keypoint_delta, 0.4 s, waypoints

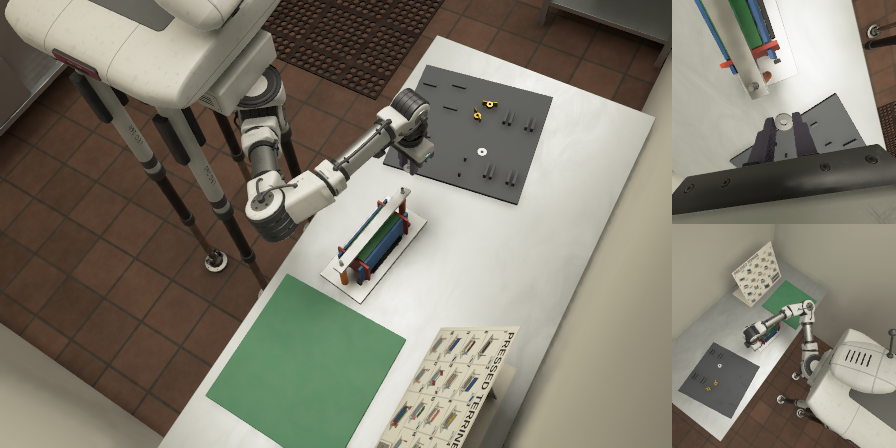R 60 1261 775, 0 100 -2, -69 1 73, 23. Base. Camera 1416, -8 89 44, 100 9 0

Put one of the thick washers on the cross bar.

R484480449497501507499501491 B500500500
